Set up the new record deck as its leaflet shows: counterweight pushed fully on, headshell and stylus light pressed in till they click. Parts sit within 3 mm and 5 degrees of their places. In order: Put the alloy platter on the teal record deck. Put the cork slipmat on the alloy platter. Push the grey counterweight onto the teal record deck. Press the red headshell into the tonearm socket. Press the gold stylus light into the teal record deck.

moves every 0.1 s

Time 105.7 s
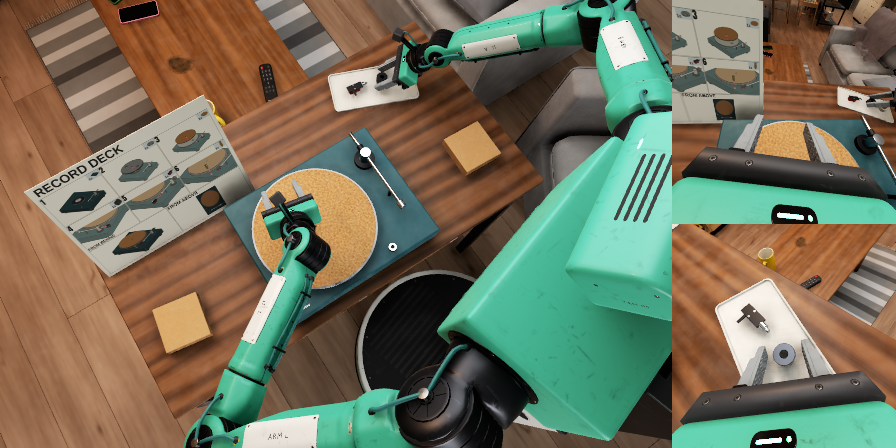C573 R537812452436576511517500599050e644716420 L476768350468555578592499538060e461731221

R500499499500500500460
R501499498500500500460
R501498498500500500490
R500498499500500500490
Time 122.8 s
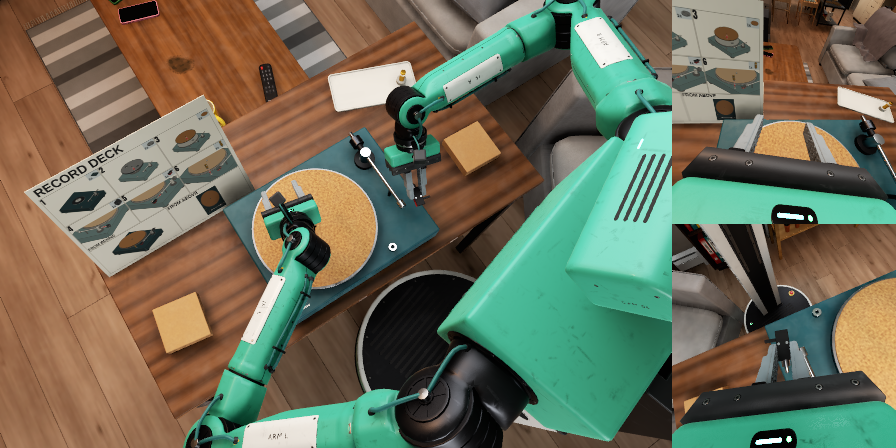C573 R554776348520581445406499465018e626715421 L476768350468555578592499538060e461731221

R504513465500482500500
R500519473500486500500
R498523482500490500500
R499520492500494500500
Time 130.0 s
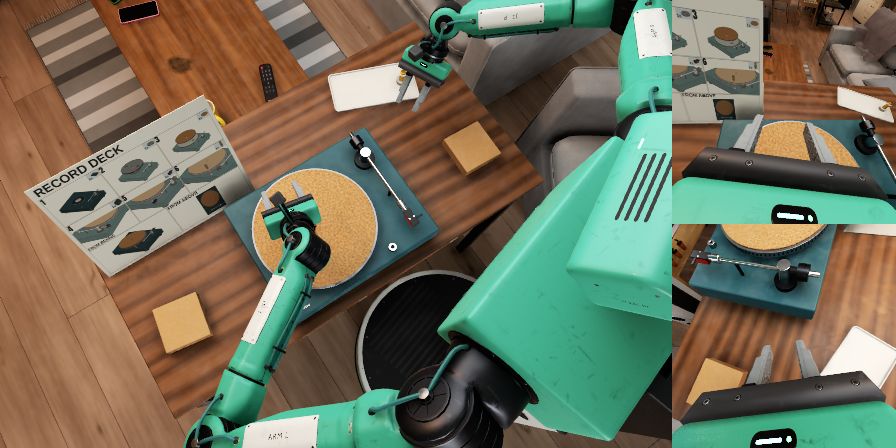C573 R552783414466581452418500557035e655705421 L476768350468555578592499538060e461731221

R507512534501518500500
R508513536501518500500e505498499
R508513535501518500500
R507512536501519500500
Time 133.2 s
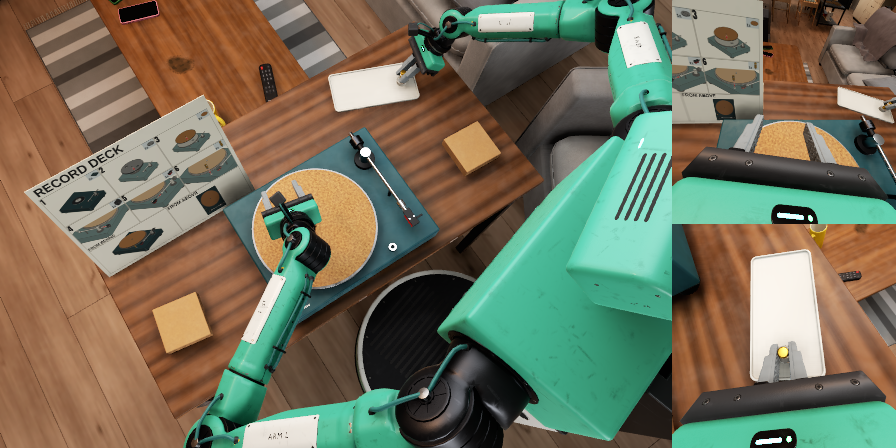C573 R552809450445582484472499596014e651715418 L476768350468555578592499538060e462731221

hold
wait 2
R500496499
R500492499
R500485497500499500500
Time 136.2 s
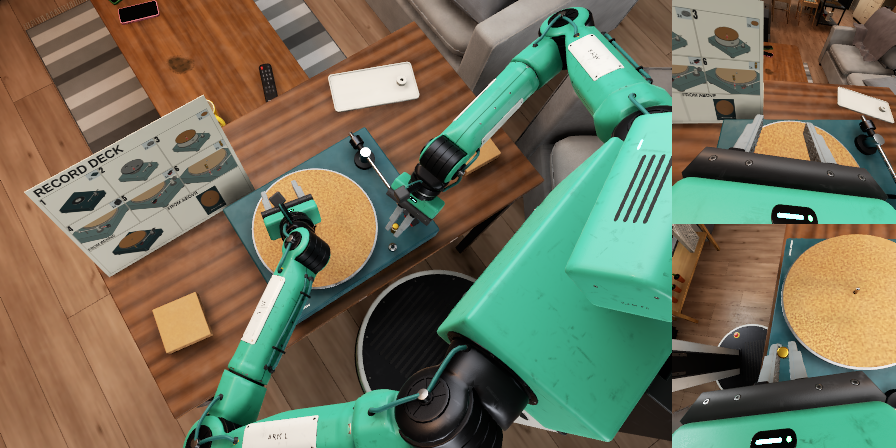C573 R539780328462582456424499565014e628725417 L476768350468555578592499538060e461731221

R501521477
R501516489
R501510496
hold
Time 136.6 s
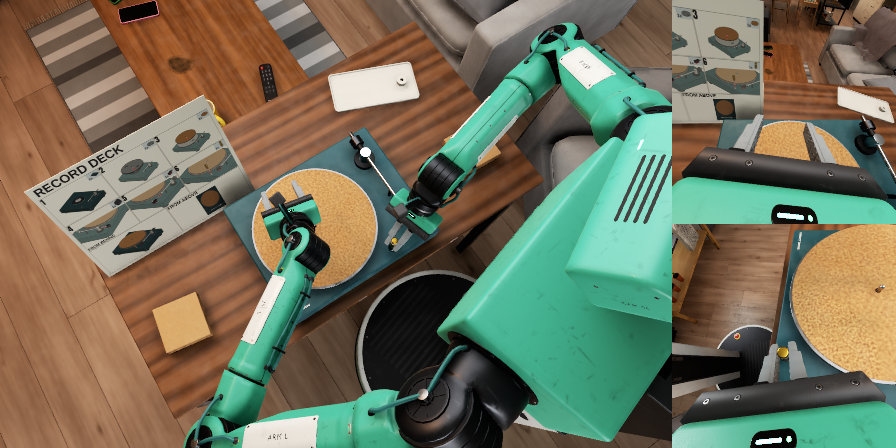C573 R540787324462581456424499565014e626732412 L476768350468555578592499538060e461731221

R501501500
Re497496503
hold
hold
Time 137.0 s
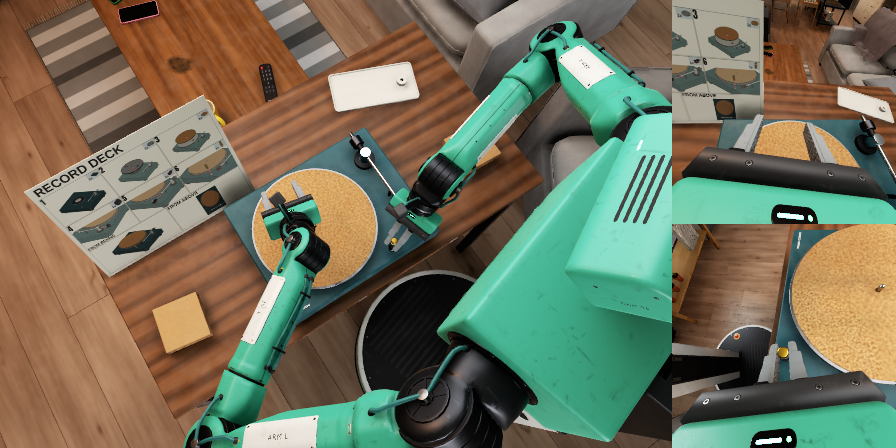C573 R540787324462581456424499565014e626731413 L476768350468555578592499538060e461731221

hold
hold
R502500500
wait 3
R501501499
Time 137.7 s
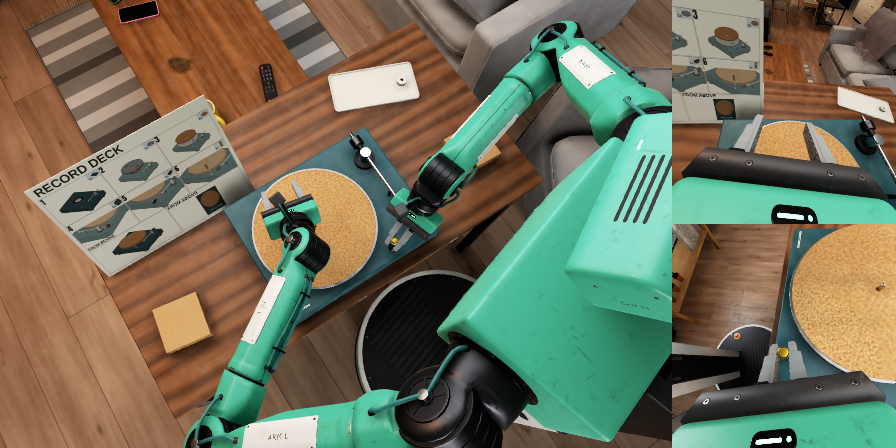C573 R540787324462581456424499565014e626731413 L476768350468555578592499538060e461731221

R501502499
R501503499
R501504500
R501504500
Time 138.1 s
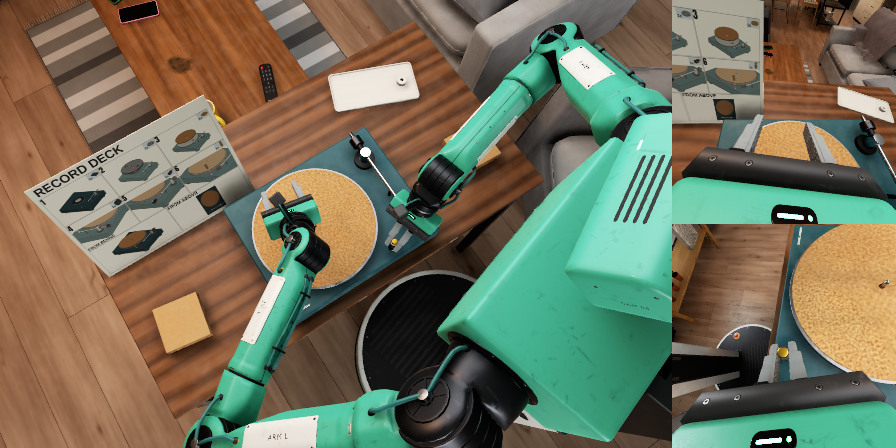C573 R540788324462581456424499565014e626732413 L476768350468555578592499538060e461731221

R501503499
R501503499
R501503499
R500504499
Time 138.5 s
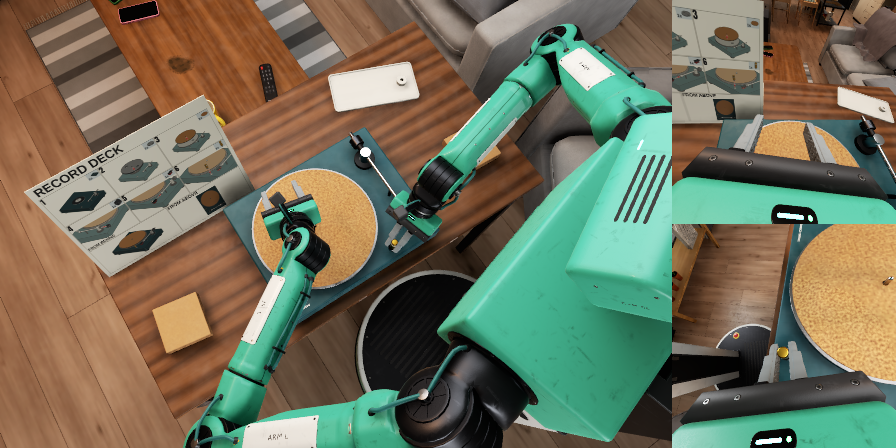C573 R540790324462581456424499565014e627733412 L476768350468555578592499538060e461731221

R500504499
R500505499500500500500
R500505499
R500506499
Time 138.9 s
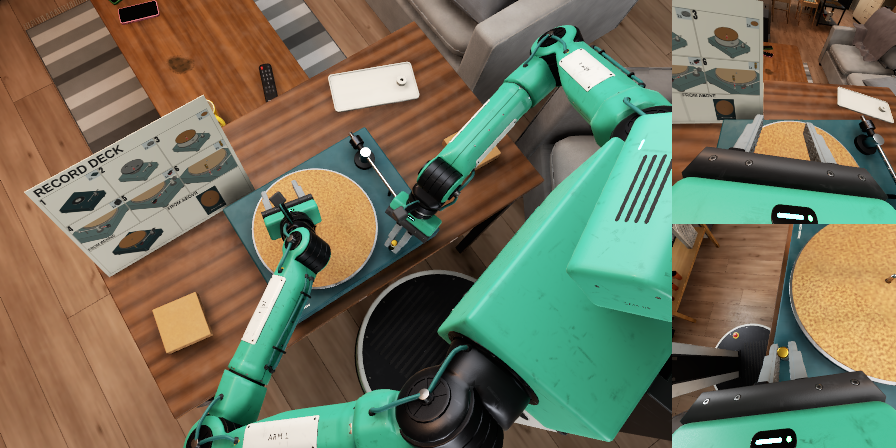C573 R540792324462581456424499565014e627733412 L476768350468555578592499538060e461731221

R500508499
hold
R500508499
R500507499
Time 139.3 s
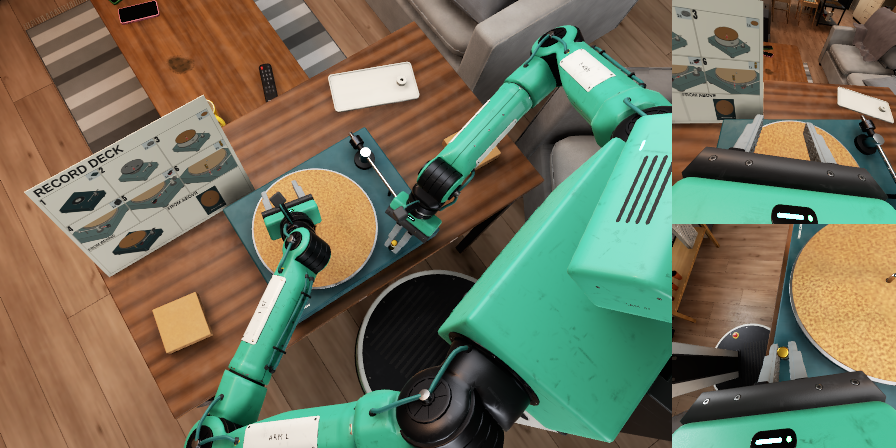C573 R540792324462581456424499565014e627733412 L476768350468555578592499538060e461731221

R500505499
R500503499
R500501499
R500499499
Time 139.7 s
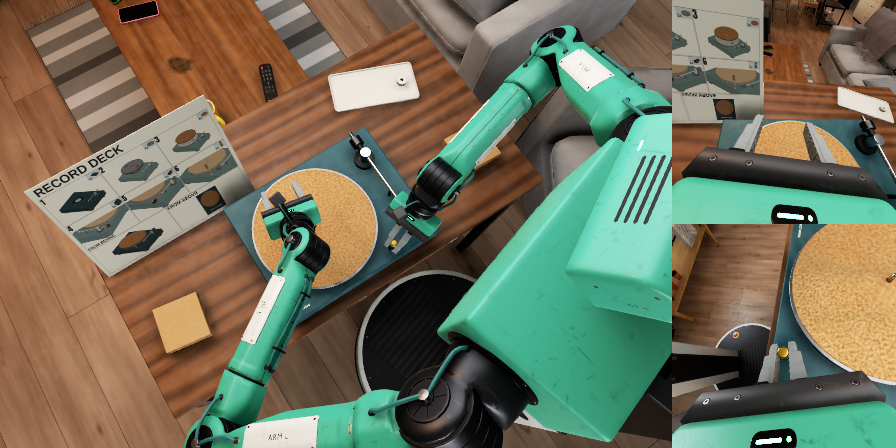C573 R540792324462582456424499565014e627733412 L476768350468555578592499538060e461731221

R500498499
hold
R500499499
R500500499
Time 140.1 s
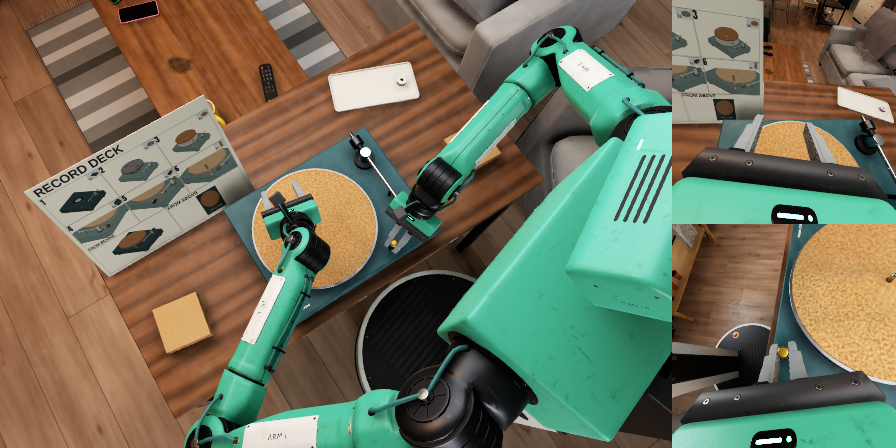C573 R540792324462582456424499565014e627733412 L476768350468555578592499538060e461731221

hold
hold
R500500499500500500520
hold
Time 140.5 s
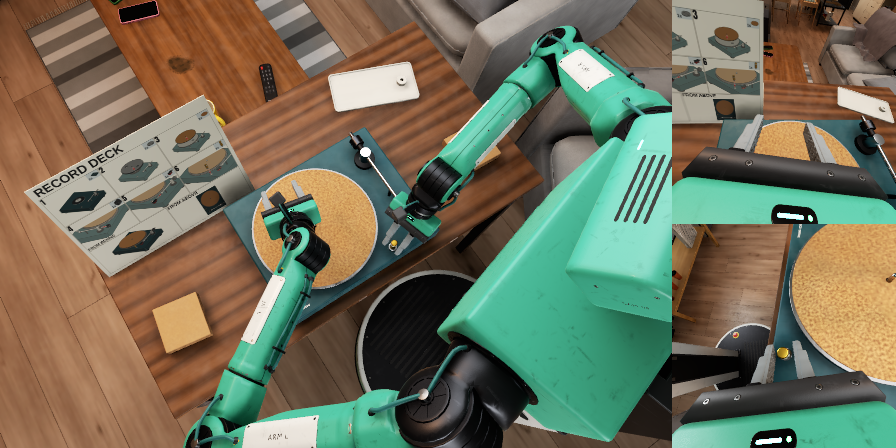C573 R540792324462582456424499565033e627733412 L476768350468555578592499538060e461731221

hold
hold
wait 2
R505491504 L501495498
R510481509 L502489496
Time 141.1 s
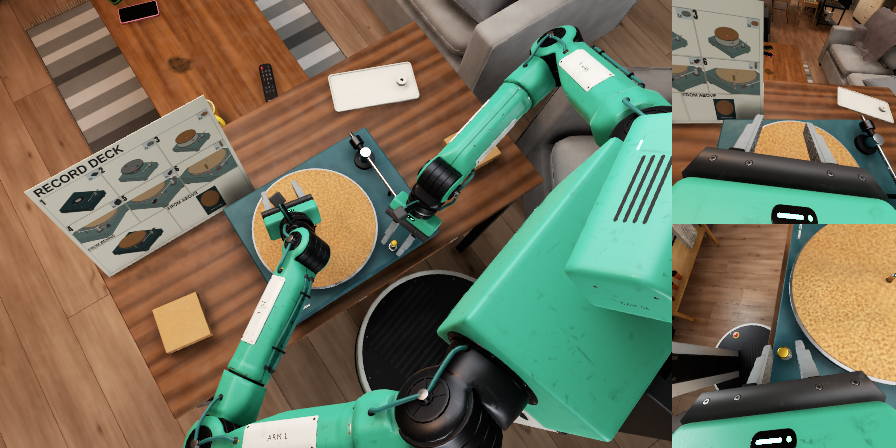C573 R540792324462582456424499565034e627732412 L476768350468555578592499538060e461731221

R514469514 L503483495
R516461516e516470516 L504480494
R514456515e515468517 L504478493
R512455513e512470514 L503478493
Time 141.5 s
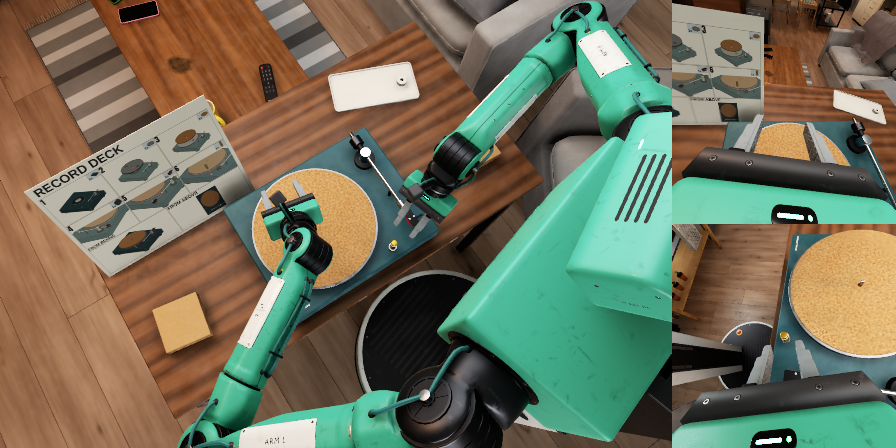C573 R546775331462582457424499565034e634721418 L477759347468555578592499538060e459727219

R511453512e512469513 L503477493
R511454511 L504478493
R509463508 L503482494
R506474505 L502487496
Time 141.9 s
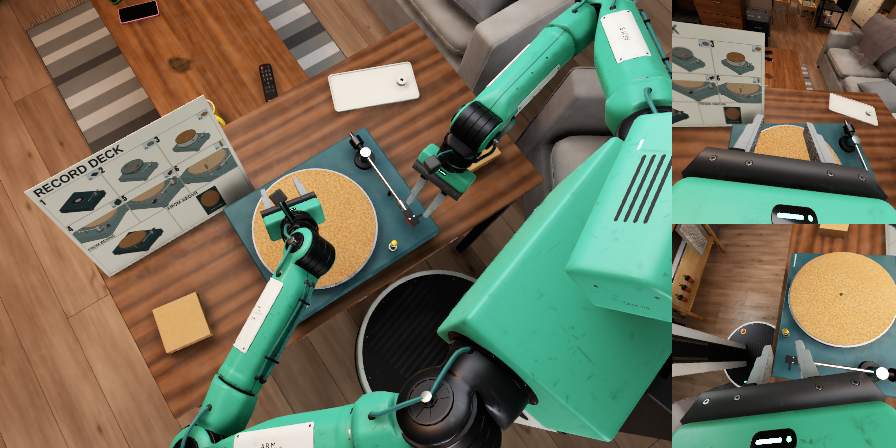C573 R550757336462582457424499565034e640709423 L478751345468554578592499538060e457723218

R503486502 L501493498
hold
hold
hold
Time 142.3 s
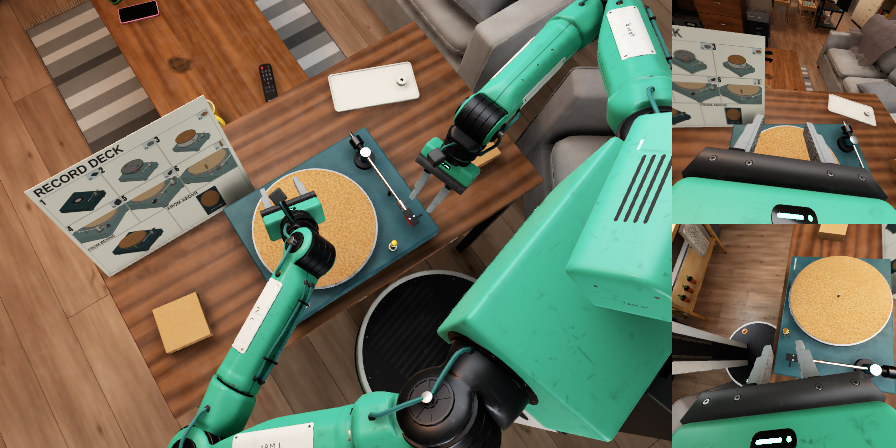C573 R552752337462582456424499565034e641707424 L478749344468555578592499538060e457722218

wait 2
L502499499
R501499500
L502500499
hold
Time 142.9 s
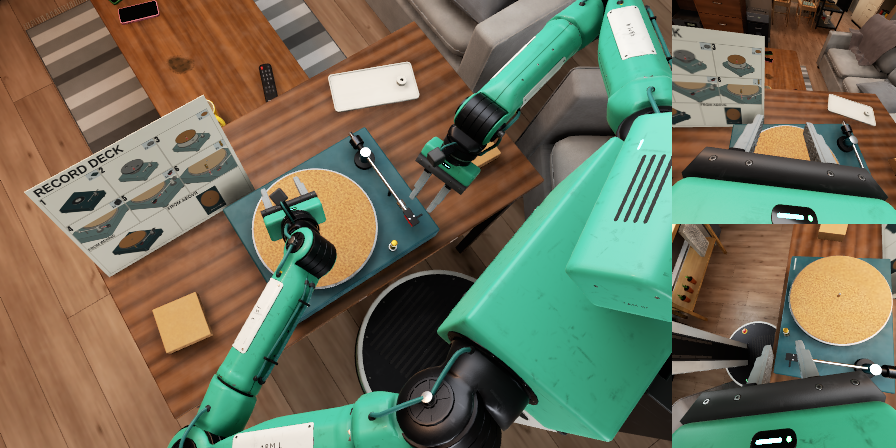C573 R552752337462582456424499565034e641707424 L479749344468555578592499538060e457723218

hold
hold
hold
hold
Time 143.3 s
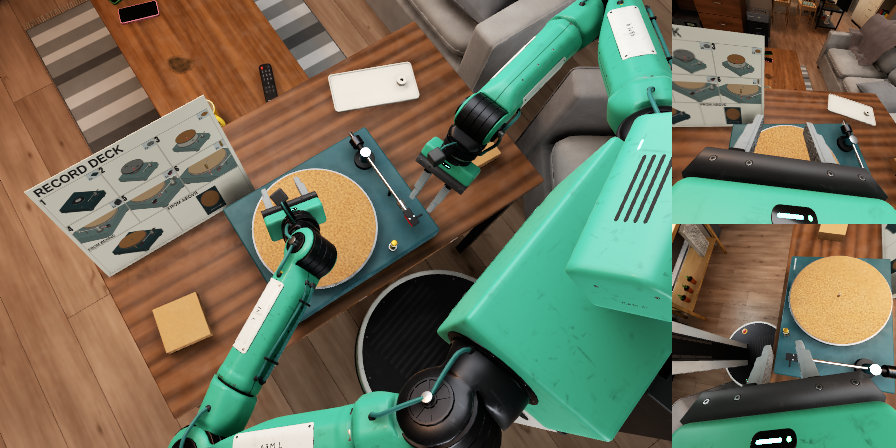C573 R552752337462582456424499565034e641707424 L479749344468555578592499538060e457723218

hold
hold
hold
hold
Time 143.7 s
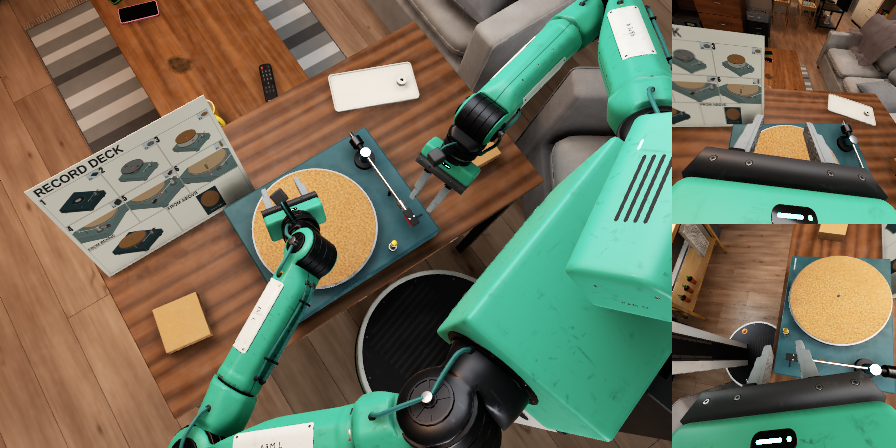C573 R552752337462582456424499565034e641707424 L479749344468555578592499538060e457723218

done
